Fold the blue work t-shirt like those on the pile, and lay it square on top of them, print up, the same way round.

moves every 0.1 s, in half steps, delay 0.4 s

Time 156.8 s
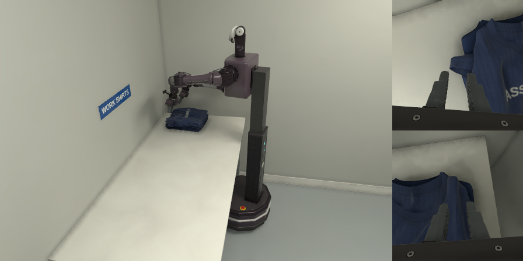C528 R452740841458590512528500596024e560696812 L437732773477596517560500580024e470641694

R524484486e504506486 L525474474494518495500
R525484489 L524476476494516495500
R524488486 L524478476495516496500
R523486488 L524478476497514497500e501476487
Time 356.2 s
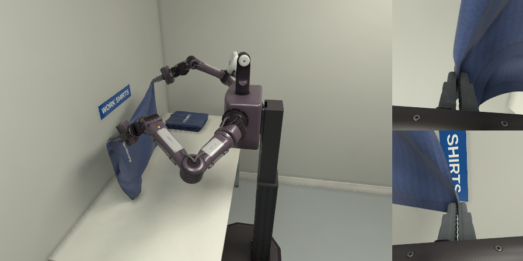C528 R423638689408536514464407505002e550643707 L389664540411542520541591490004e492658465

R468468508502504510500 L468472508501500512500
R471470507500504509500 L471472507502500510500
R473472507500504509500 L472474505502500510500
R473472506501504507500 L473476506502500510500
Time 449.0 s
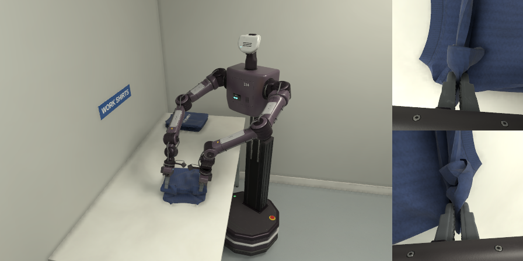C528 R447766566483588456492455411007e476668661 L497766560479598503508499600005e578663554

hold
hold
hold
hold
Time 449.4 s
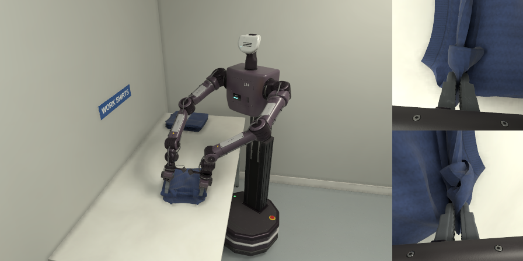C528 R446772563483588455493454412008e480671656 L497772558479598502509500600005e577666556

R501498503500502500517 L502500501498500499519
hold
L504498502
hold
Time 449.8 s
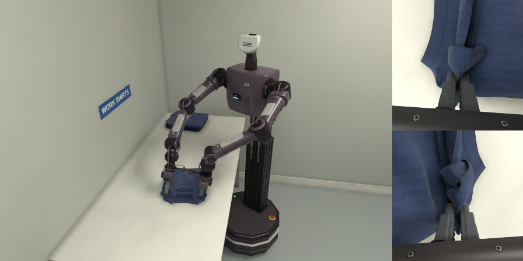C528 R446772564483587454493453412008e480672657 L497772558479598502508500600005e577666556

hold
hold
hold
R505496502
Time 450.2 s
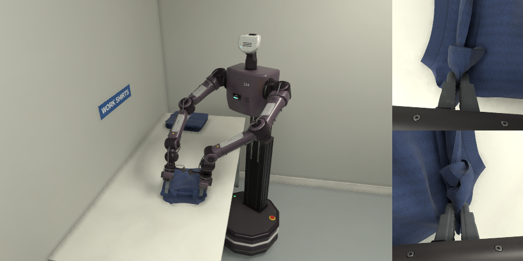C528 R446772564483587455492453412012e480672657 L497772558479598502508500600007e576666556

hold
hold
hold
hold
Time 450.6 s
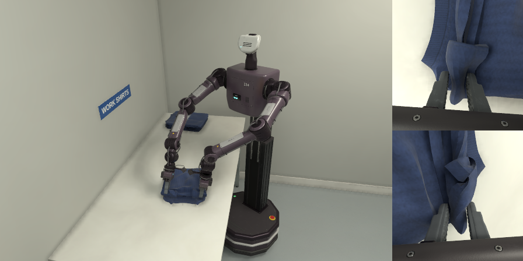C528 R446772564482587455492453412024e480672657 L497772558479598501508500600024e577666556

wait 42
R502496501 L503498499
R502494496495500502500 L502498495495500502500
R502492490490500502500 L502498490490500502500
R501492487488500501500 L501498487487500501500
R503490484487498501500 L500498485484500502500
R503492484484500502500 L501498483482500501500
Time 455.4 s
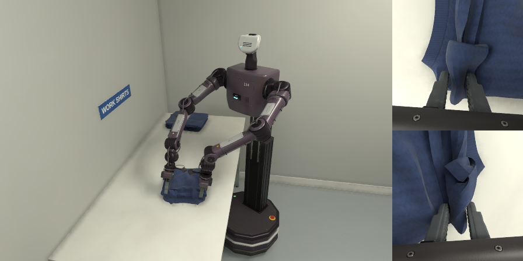C528 R446772563482587454492452412025e480672657 L497772557479598501508501600024e576666556

R501492483482500501500 L501496478482500501500
R500490480481500503500 L501494478479500502500
R498488479481500503500 L502492477479500504500e488494503
R503490479479500502500 L500490476479500504500
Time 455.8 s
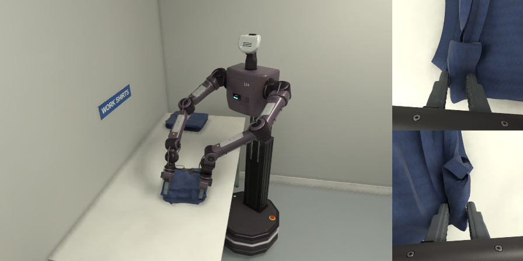C528 R446771560481582446493444417025e480673659 L497772554478597490509512599024e577665556

R500482476479500502500 L499480473477498503500
R500466470481500503500 L501466472478500501500
R501454472487500501500e499488488 L501456474480500500500
R502452486496500500500 L500454485486500502500
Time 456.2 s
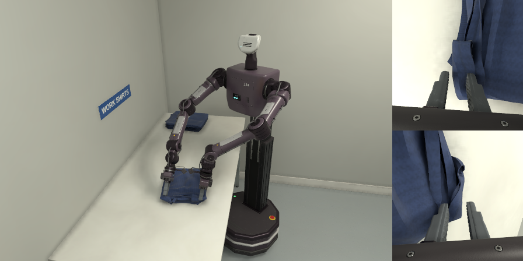C528 R445769555480574435494433426024e480675660 L496771549477594476508527596024e576664556

R501454498504500502500 L502454496
R502458505509500500500 L502452501498500504500
R502458505512500499500 L503454503
R504462506512500499500 L502458505501502503500e505474489
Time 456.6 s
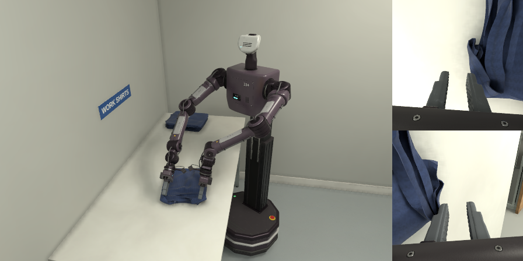C528 R445762549480566427494425434025e480676661 L496764543476589461508541591024e575661555

R503466508509500500500 L503464508
R503470508507500499500 L503466508
R503478508504500500500 L504474506
R502488505 L503488503502500501500
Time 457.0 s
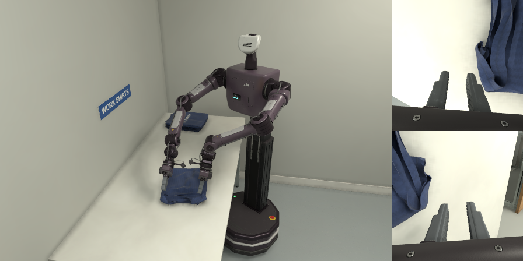C528 R445753549480570432494430429025e475669663 L496754543473588460507543590024e578656551

hold
hold
hold
hold
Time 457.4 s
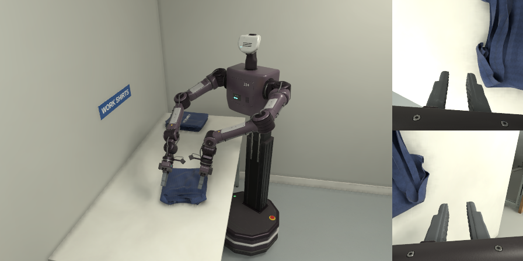C528 R445748550480573435494433426025e473665664 L496748544473588461507543590024e579652550

L503498503
L502498505
hold
hold
hold
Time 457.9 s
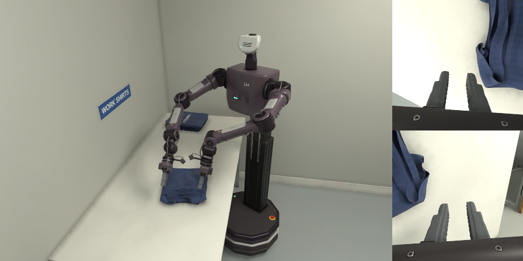C528 R445748550480573435494433426025e473665664 L496748544472588461507542590024e579652549

B501502498
B505508491
B510518480
B516528469
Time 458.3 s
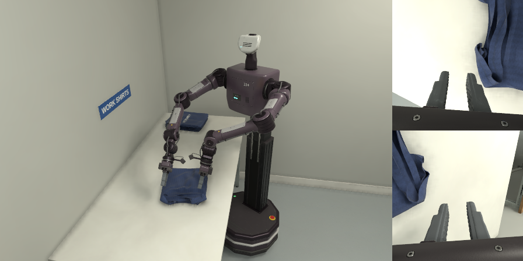C528 R445748550480573435494433426025e473665664 L496748545472588461507542590024e579652550

L505502494500500500500 B522536459
B527543451
B531549445
B533552440
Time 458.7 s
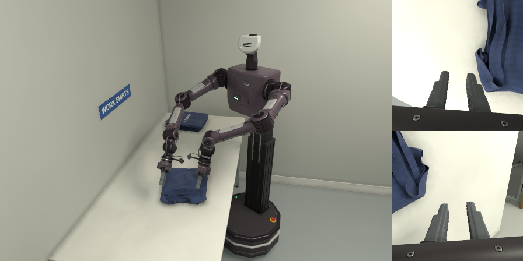C528 R442748552477573436490433427025e474665663 L492747544471588462511542590024e577652546

B534554437
B535554437
B534553438
B532550442
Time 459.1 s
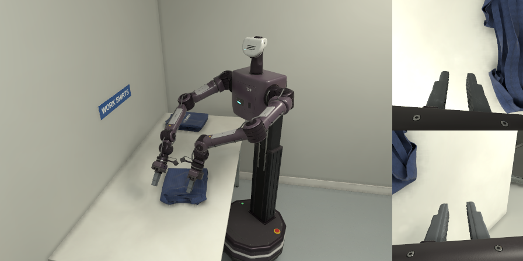C528 R431748552468573440479433429025e479665658 L479748536465588467525542587024e564652528

B529546447
B525540455
B519532464
B513523473
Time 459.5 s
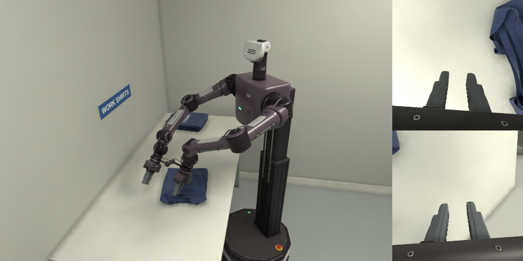C528 R417748557457573448466433434025e485665652 L462748532460588475541542581024e543652507

B508513484
hold
hold
hold
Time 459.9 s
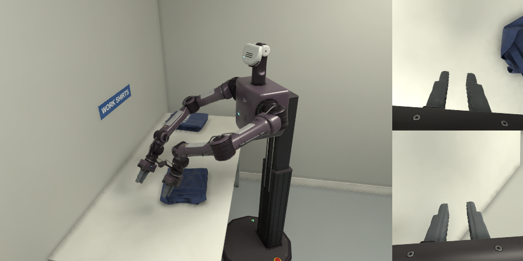C528 R408748560451574454458433439025e488665647 L449748530457588480551542575024e525652494

hold
hold
hold
hold
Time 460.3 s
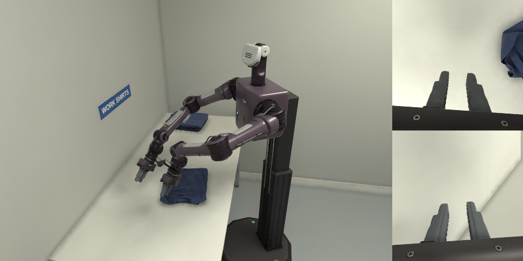C528 R407748562450573454457433440025e489665646 L448748531456588481553542574024e521652493

hold
hold
hold
R516498509501502498540 L508498508501502498540
